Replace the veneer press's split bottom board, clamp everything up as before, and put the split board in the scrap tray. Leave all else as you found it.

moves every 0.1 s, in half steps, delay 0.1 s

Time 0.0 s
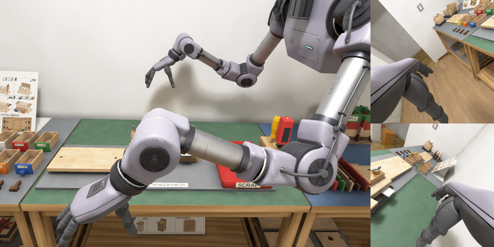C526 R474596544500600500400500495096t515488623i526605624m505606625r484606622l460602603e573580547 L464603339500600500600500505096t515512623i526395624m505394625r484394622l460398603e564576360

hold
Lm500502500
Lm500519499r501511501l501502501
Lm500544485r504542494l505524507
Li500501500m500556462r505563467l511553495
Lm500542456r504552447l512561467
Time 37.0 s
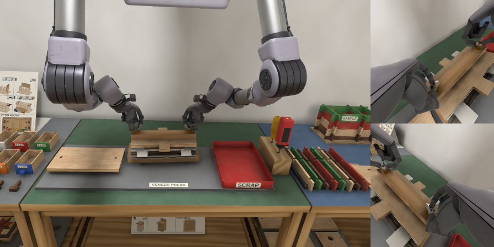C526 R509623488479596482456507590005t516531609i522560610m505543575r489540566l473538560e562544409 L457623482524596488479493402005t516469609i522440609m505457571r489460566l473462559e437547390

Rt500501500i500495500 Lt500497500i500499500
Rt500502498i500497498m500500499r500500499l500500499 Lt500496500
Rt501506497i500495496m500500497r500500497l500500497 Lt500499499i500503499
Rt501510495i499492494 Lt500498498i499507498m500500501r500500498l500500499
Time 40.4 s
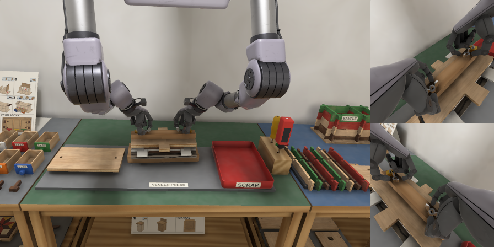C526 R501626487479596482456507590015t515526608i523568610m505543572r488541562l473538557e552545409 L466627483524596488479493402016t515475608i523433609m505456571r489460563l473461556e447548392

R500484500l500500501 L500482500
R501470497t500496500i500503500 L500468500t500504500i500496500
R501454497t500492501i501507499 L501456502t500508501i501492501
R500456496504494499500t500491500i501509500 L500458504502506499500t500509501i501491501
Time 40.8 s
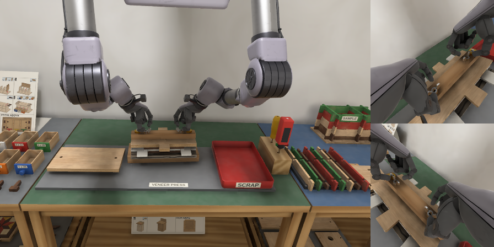C526 R501622487479596482456507590017t515524608i523569610m505544574r489540566l473538559e553544407 L465622483524596488479493402018t515476608i523431609m505457574r489460566l473462559e447547391

R501472491511484496500 L498472511505516502500t500506500
R501488487515476494500 L496486517507524506500
R504494481519472493500i500501500 L495494519508530505500
R505496481521470492500 L495498519508532505500
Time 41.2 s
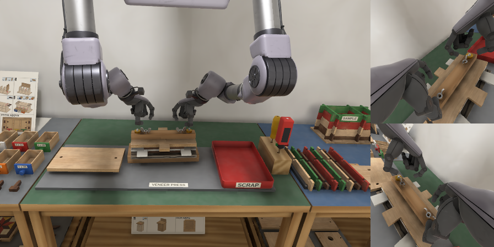C526 R501616485485598488445501583029t515516609i524577610m505544574r489540566l473538559e554542403 L465616485520597489467496406029t515484609i524423610m505457574r489460566l473462559e446547391

R505498479519470493500 L495498519508532505500
R505498481519470493500 L495498521508530505500
R505498479521470492500 L495498521509530507500
R505498479521468492500 L495498519509532507500
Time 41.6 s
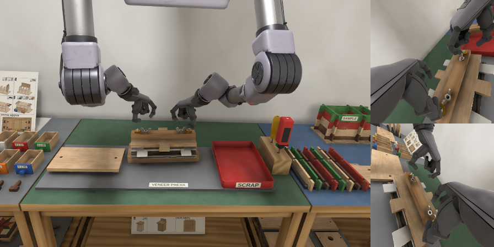C526 R502616482491600499429495570029t515516609i524577610m505544574r489540566l473538559e554539399 L464616489514599491448500415029t515484608i524423610m505457574r489460566l473462559e443550397

R505498481519470493500 L495498519508532505500
R505498481521470492500 L495498519508532505500
R505500479521468492500 L495498521510530505500
R505500481521470492500 L495498519508530505500
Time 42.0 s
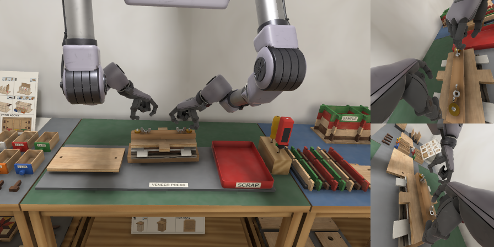C526 R504615478496599513415490551029t515516609i524577610m505544574r489540566l473538559e554536395 L462615494508600495429502430029t515484608i524423610m505457574r489460566l473462559e441553404

R506498483521470492500 L495498519509530507500
R507500480520470490500 L495500519509532507500
R506502483520470490500 L495502515508532505500
R505504485519470493500 L495502515508530505500
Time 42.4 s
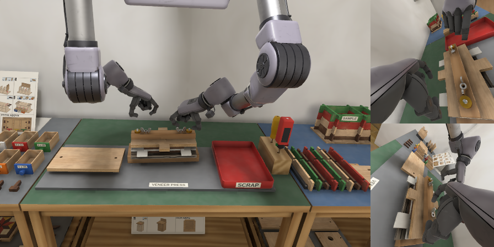C526 R505615474497596527405489528029t515516609i524577610m505544574r489540566l473538559e554533392 L461615498503600501414503448029t515484608i524423610m505457574r489460566l473462559e439554410

R505506485519468493500 L496506512508530505500
R505518485517474493500 L497518514508526505500
R504536483513482495500 L494536517506520504500
R505556485507490497500 L495554515
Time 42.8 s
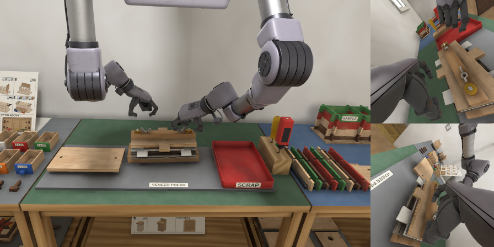C526 R506618471495591540400493504029t515516609i524577610m505544574r489540566l473538559e554532391 L460618502499600508404502470029t515484608i524423610m505457574r489460566l473462559e437555416

R502570495 L498568507501504502500
R501568497 L501566502
R500550500 L500550500
R500528500 L500528500
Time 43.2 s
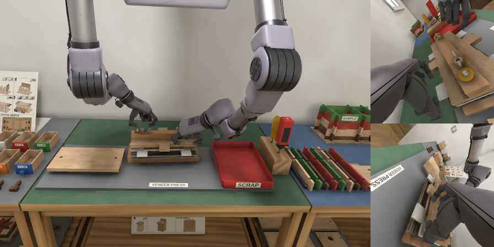C526 R506631469494591542400493501029t515516609i524577610m505544574r489540566l473538559e551536395 L459632504499600509403501474029t515484608i524423610m505457574r489460566l473462559e437556422

R500510500499500498500
hold
L500500500
hold
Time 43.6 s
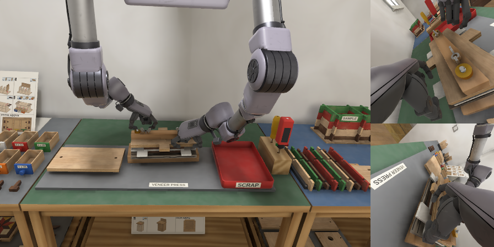C526 R506633470495591542400494501029t515516609i524577610m505544574r489540566l473538559e551537397 L459634503499600509404501474029t515484608i524423610m505457574r489460566l473462559e436556423

R500504500 L500504500
R500512500 L500510500
R500518500 L500518500
R499524498 L498524501499498498500
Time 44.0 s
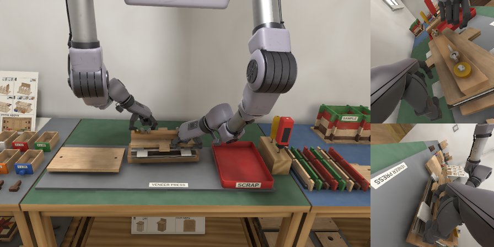C526 R507635470495591542400494501029t515516609i524577610m505544574r489540566l473538559e550538397 L459635503499600509404501474029t515484608i524423610m505457574r489460566l473462559e436556424

R499524498 L498524501
R500522500 L500522500
R500514500 L503514501
L500506500
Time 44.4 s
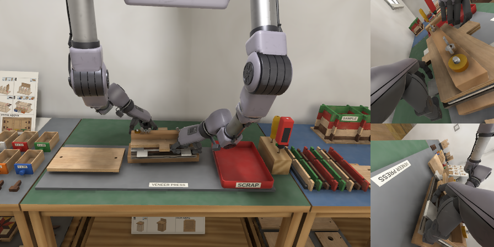C526 R506639469495591542400494501029t515516609i524577610m505544574r489540566l473538559e549540400 L459640503499600508404502473029t515484608i524423610m505457574r489460566l473462559e436556426

hold
R500500500
Rt500505500i499496500 Lt501495500i500503500
Rt500507500i499495500 Lt500493500i499504500
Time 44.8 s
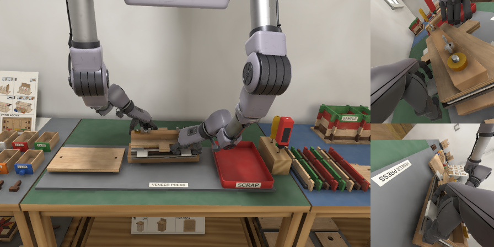C526 R506640469495591542400494501029t515516609i524577610m505544574r489540566l473538559e549540400 L459641503499600508404502473029t515484608i524423610m505457574r489460566l473462559e436556427

Ri499495500
Ri499495500 Li500505500
Rt501501499i500496498 Lt500502500i500501499
Rt501508498i499490496m500500497r500500498l500500498 Lt501496498i500507497m500500499r500500499l500500499
Rt502514495i499485492r500500497 Lt501489496i499513494m500500497r500500497l500500497
Rt502516495i499484493m500500497l500500497 Lt502484495i499517492
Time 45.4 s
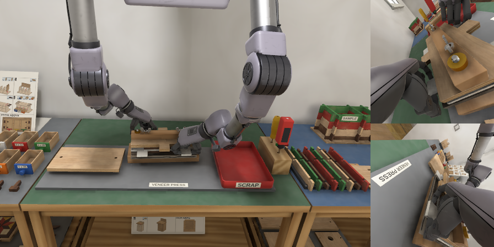C526 R506640469495591542400494501021t515522608i523572610m505544574r489540565l473538559e549540400 L459641503499600508404502473022t515479608i523427610m505457574r489460566l473462559e436556427

Rt502517495i499483493m500500497r500500497 Li499516493m500500497r500500497
Rm500500497r500500497l500500498 Lt502484495i499517493m500500497r500500497l500500498
R500496500500498500500m500500497l500500498 L501496502m500500497l500500498
R500490500m500500497r500501497l500500498 L501490502m500500497r500500497l500500498
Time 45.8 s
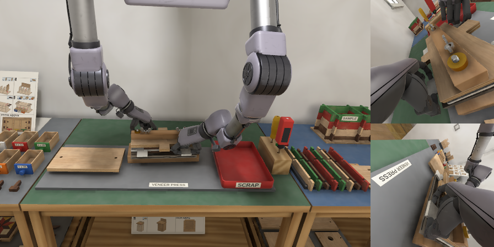C526 R506640469495591542400494501020t515523608i523571610m505544570r489540561l473538556e549540400 L459641503499600508404501473020t515477608i523428609m505457570r489460562l473462556e436556427

R500484500 L501484502m500500497r500499497l500499498
R500482500m500500497r500501497l500501498 L500482500
R500486500 L500484500t502484494m500500497r500499498l500499498
R500490500i499483492m500500497r500501498l500501498 L500490500
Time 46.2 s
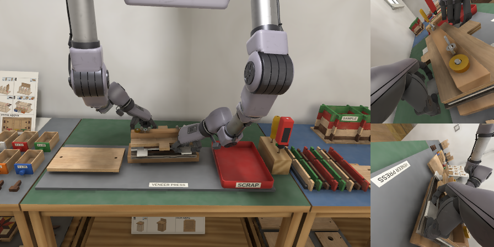C526 R506638469495591542400494501020t515523609i523571610m505544566r488541558l473538554e550539399 L459639504499600508404501473020t515477609i523429609m505457566r488459558l473461553e436556425

Lm500499498r500499498l500499498
hold
Rt502517493m500501499r500501499l500501499
R500492500 L500490500
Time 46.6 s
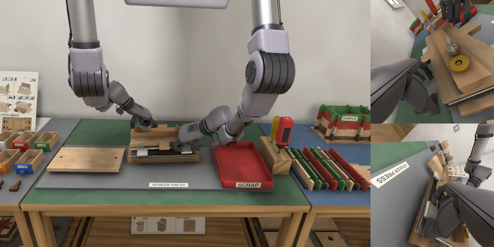C526 R506637469495591542400494500020t515523609i523571610m505544564r488542556l473539552e550539398 L459637504499600508404501473020t515477609i523429609m505456564r488458556l472460551e436556425

R500480500 L500478500
R500460500 L500462500
R500442500 L500444500
R500432500 L500430500
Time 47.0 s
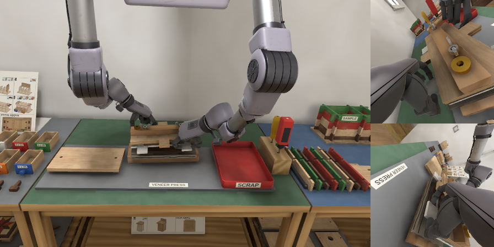C526 R507632469495591542400494500020t515523609i523571610m505545563r488543555l472540551e551537396 L459633504499600508404501473020t515477609i523429609m505456564r488458556l472460551e436556423

R500428500 L500428500
R498436501 L500438500
R498452501 L500454500
R499472503 L500470500
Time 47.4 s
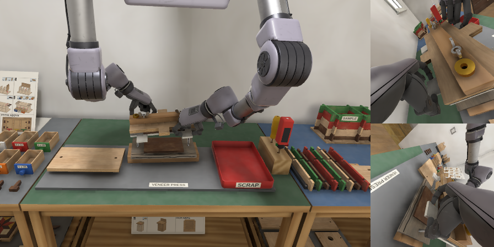C526 R507618469495591542400495500020t514524609i523571611m505545563r488543555l472540551e554531390 L459619503499600509404501473020t515477609i523430609m505456564r488458556l472460551e437556419

R501488502
hold
hold
hold
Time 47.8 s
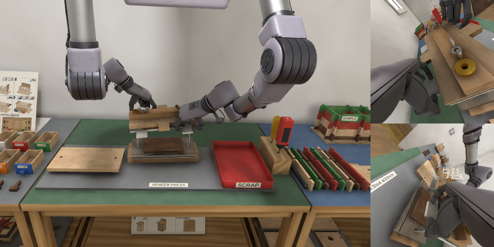C526 R507615469495591542400494500020t514524609i523572611m505545563r488543555l472540551e555530389 L459615503499600508404501473020t515478609i523430609m505456564r488458556l472460551e437556418

hold
hold
R499498503
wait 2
L500498500
Lt503482493i499515494m500499499r500499500l500499500
B501500500
B508500504
Rt504516494i499482490 B522500510
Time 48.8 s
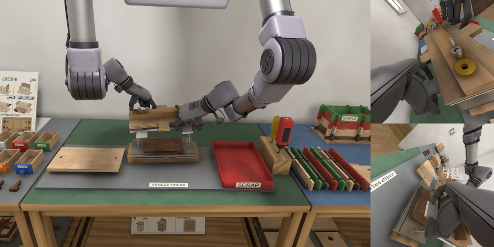C526 R506615469495591542400494500020t514523609i523571611m505545563r488543555l472540551e555530389 L459616504499600508404501473020t515478609i523430610m505455563r488457556l472460551e437556419

B538501516
B550501520
B555502523
B555502523
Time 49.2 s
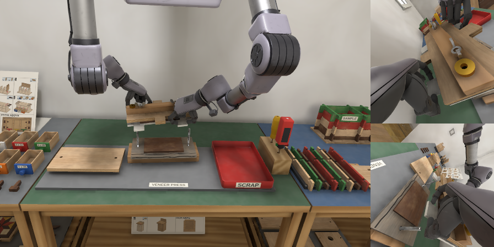C526 R500615487493591542400494495020t514523609i523571611m505545563r488543555l472540551e553530406 L451615519499600508405502468020t515477609i523430610m505455563r488457556l472459551e434556430

B549502520
B539501516
B525500511
hold
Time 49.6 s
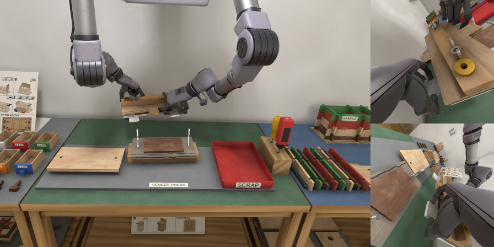C526 R492615507490591541401494489020t514523609i523571611m505545563r488543555l472540551e549530431 L441615536498600508407502462020t515477609i523430610m505455563r488457556l472459551e429556448

hold
hold
hold
hold
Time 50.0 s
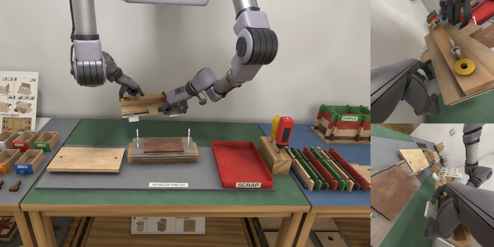C526 R492615507490591541401494489020t514523609i523571611m505545563r488543555l472540551e549530433 L441616536498600508408501462020t515477609i523430610m505455563r488457556l472459551e428556449

hold
R495506504500498500500 L492506501500498500500
R487518511500494500500 L481518501500496500500
R476536520500490500500 L467534502500492500500
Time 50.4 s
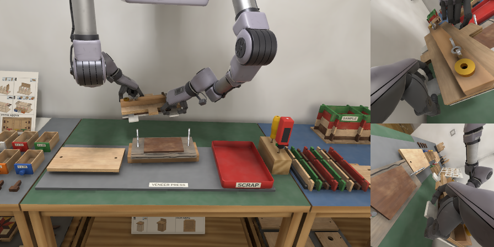C526 R492616508490591541401495488020t514523609i523571611m505545563r488543555l472540551e549531434 L441616536498600508408501461020t515477609i523430610m505455563r488457556l472459551e428556449

R468552528500488500500 L454550503500486500500
R457564534499484503500 L442564501500482500500
R452570538499482503500 L436572501502482499500
R451574540500480500500 L434576502502480499500
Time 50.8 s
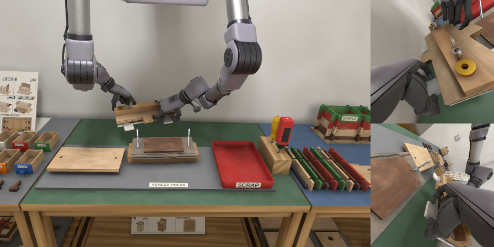C526 R483629514485591540403494476020t515523609i523571611m505545563r488543555l472540551e543540444 L430629537498600507413502451020t514477609i523430610m505455563r488457556l472459551e421556450

R452568538500482500500 L439570502501482502500
R462560534498484501500 L448562499501484502500
R470548529496486501500 L459552499498486501500
R481542518486492501500 L475548501488492502500
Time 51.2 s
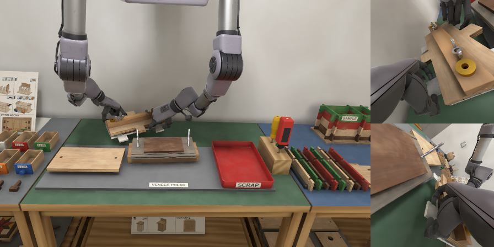C526 R474643522480591537407494464020t515523609i523571611m505545563r488543555l472540551e535550460 L417644537497600507420501440020t515477609i523430610m505455563r488457556l472459551e414556456

R487538510477498502500 L485544506480498504500
R495530508480500504500 L493534509480500504500
R501522502482500503500 L499528503484500502500
R502516499 L500520500490500502500
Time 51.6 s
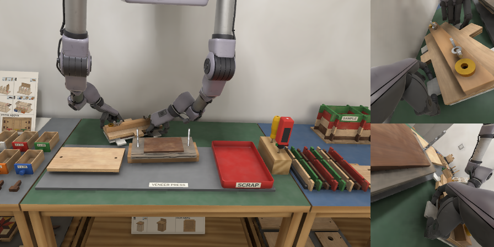C526 R471652524477594524408488462020t515523609i523571611m505545563r488543555l472540551e531554474 L415653537495600493422492438020t515477609i523429610m505455563r488457556l472459551e411555467

R500512500 L501514502
R500510500 L498508501
R500510500t503512496i499486493 L498508501t502487495i499512495
Rt501504499i500495498 Lt501495499i500504499
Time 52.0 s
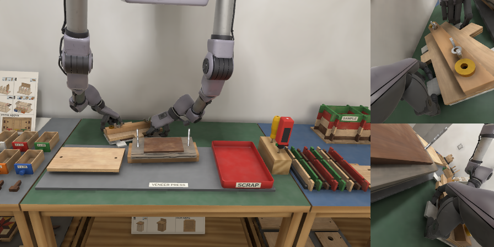C526 R471654524477595521408486463020t515523609i523571610m505545563r488543555l472540551e530555478 L415656537494599490422489438020t515477609i523429610m505455563r488457556l472459551e410554472

Rt500499500i500501500 Lt500501500i500500501
L500500500i500499500
Rt500499500i500502500 Lt500501500
Rt500499500 Lt500501500i500499499
Rt500496501i500504500 Lt500504500i500497499
Rt500493500i500506500m500499503r500499503l500499502 Lt500507500i501494499m500501503r500501503l500501502
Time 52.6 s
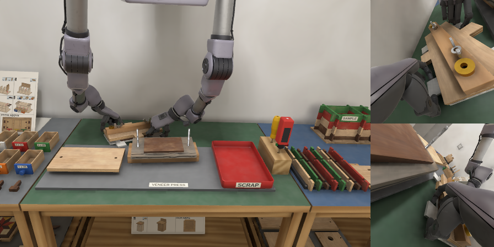C526 R471655524477595521408486463022t515522609i523573610m505545563r488543555l472540551e530555479 L415657537494599491422490439023t515479609i523427610m505455563r488457556l472459551e410554473

Rt500495500i500504500m500499507r500497506l500499504 Lt500505500i500495500m500502507r500502506l501502505
Rm500498507r500498507l500499504 Li500498500m500502507r500503507l501503506
Rt501499500i500499500m500500507r500498506l500499505 Lm500501507r500502506l500502506
Rm500500505r500499505l500499504 Lt501500500m500500505r500501504
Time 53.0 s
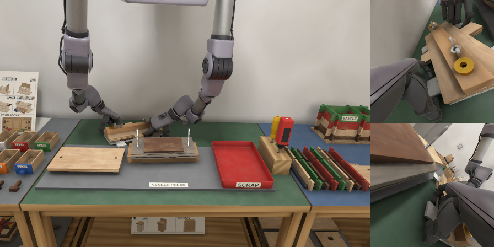C526 R471655524477595521408486463029t515516609i524578610m505543569r489541561l473539554e530555479 L414657537494599491422490439030t515485609i524423610m505457569r489459561l473462555e410554473

Ri500499499l500499504 Lr500500503
Rr500500502 Ll500500501
Rm500500501 Lm500500501
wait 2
R502500499 Li500499500
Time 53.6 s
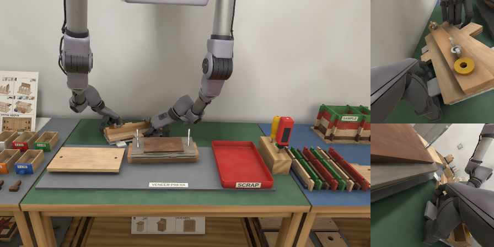C526 R471655524477595521408486463029t516516609i524577609m505543574r489540566l473538559e530555479 L415657537494599491422490439030t516484609i524423610m505457574r489460566l473463559e410554473

hold
R501500497
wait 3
R502488499 L500490500
R502476499t500501499i500499500 L500478500t500499499i500501500
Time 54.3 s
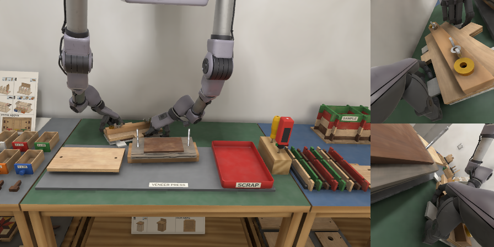C526 R471655523477595521408486463029t516516609i524577609m505543574r489540566l473538559e530555479 L415657537494599491422490439030t516484609i524423610m505457574r489460566l473463559e410554473

R502468499t500504499i500495500 L499468498t500496500i500505500
R499458503t500504500 L500458500t500496500
R498442501t500505500i500495500 L501442502t500494500i500505500
R498426501498502501500t500505500i500495500 L502426499t500495500i500505500
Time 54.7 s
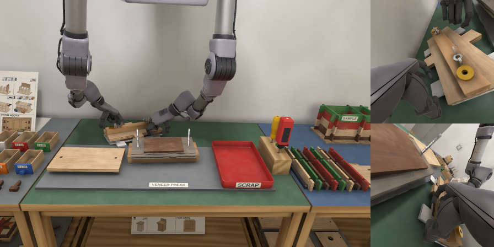C526 R472648523477595521408486463025t516518608i523573609m505543574r489540566l473538559e532554473 L415650537494599491422490439025t516482609i523426610m505457574r489460566l473463559e410555466

R499420503496504500500i500495500 L508420493502504499500i500505500
R495422510493504498500t500503500i500495500 L517422489504510500500t500498500i500505500
R491438521488510496500t500502500i500495500 L535436480506520500500t500498500i500505500
R486454529483516494500t500502500i500495500 L549452472510528498500t500498500i500505500
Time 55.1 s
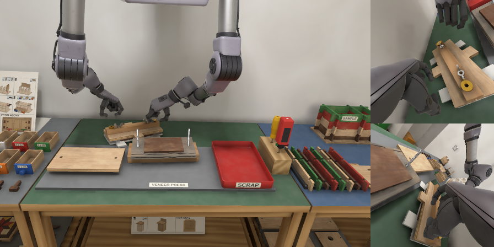C526 R471632524479596519407486465017t516523608i523567609m505543574r489540566l473538559e535552465 L416633536493600493420490441017t516477609i523432610m505457574r489460566l473463559e412555455

R484460532478518493500t500502500i500495500 L558460467512530498500t500498500i500505500
R484460532477518492500t500503500i500495500 L560460466512532498500t500497500i500505500
R484462532480516493500t500504500i500495500 L556462467512530498500t500497500i500505500
R486470525483514494500t500504500i500495500 L546468474510524498500t500496500i500505500
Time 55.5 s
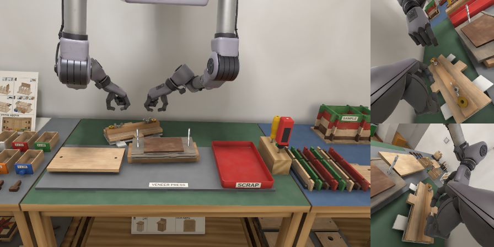C526 R468622530486599507403488480011t516526608i522561609m505543574r489540566l473538559e533553469 L428623530493600503409495460012t516474609i522438610m505457574r489460566l473463559e418555446

R489478517488510496500t500504500i500495500 L533478479506518500500t500496500i500505500
R494486513493506498500t500504500i500495500 L521486488504512499500t500496500i500505500
Rt500504500i500495500 Lt500496500i500505500
Rt500504500i500495500 L502498499t500496500i500505500
